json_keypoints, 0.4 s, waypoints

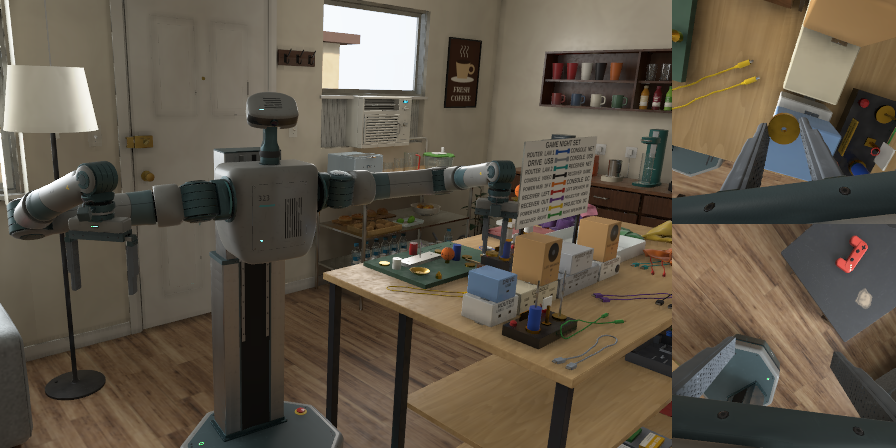R 285 -543 234, 0 -1 -100, -63 -78 0, 128. L 431 614 202, 0 -1 -100, 83 55 -1, 40. Base. Camera 1618 -765 712, -81 53 -24, 54 84 3
{"right": {"points": [284.9, -542.5, 353.8, 331.5, -485.7, 233.5, 238.4, -600.7, 234.1]}, "left": {"points": [431.3, 614.7, 322.0, 455.9, 630.6, 201.7, 405.5, 597.1, 202.2]}, "base": [0.0, 0.0, 0.000]}

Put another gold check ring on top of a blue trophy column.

{"right": {"points": [284.4, -542.6, 353.9, 331.1, -485.7, 233.7, 238.0, -600.7, 234.1]}, "left": {"points": [600.5, 573.7, 336.4, 622.1, 587.0, 216.4, 579.8, 559.4, 216.4]}, "base": [-0.1, 0.0, 0.000]}
